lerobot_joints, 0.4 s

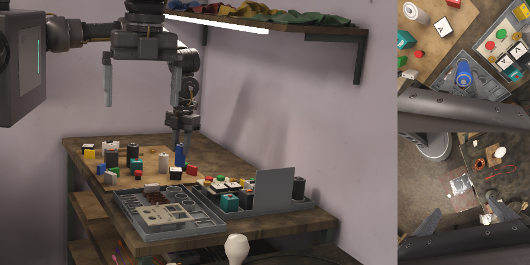R joints 154 45 -148 96 -83 38 -164, 461 -477 448, 0 0 -100, 97 26 0, 110. L joints 98 24 -113 92 -70 6 28, 553 206 156, 0 1 -100, 77 -63 -1, 33. Torso joints 837. Camera 514 -1391 628, 6 97 -25, 100 -4 7
{"right_j1.pos": 153.8, "right_j2.pos": 45.5, "right_j3.pos": -147.6, "right_j4.pos": 95.9, "right_j5.pos": -83.0, "right_j6.pos": 38.4, "right_j7.pos": -164.0, "right_grip.pos": 100, "left_j1.pos": 97.6, "left_j2.pos": 24.0, "left_j3.pos": -112.8, "left_j4.pos": 91.8, "left_j5.pos": -70.4, "left_j6.pos": 6.3, "left_j7.pos": 28.2, "left_grip.pos": 30, "t1.pos": 837.0}

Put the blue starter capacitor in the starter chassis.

{"right_j1.pos": 153.8, "right_j2.pos": 45.5, "right_j3.pos": -147.6, "right_j4.pos": 95.9, "right_j5.pos": -83.0, "right_j6.pos": 38.4, "right_j7.pos": -164.0, "right_grip.pos": 100, "left_j1.pos": 92.6, "left_j2.pos": 7.2, "left_j3.pos": -113.8, "left_j4.pos": 74.7, "left_j5.pos": -67.9, "left_j6.pos": 8.5, "left_j7.pos": 17.7, "left_grip.pos": 20, "t1.pos": 837.1}
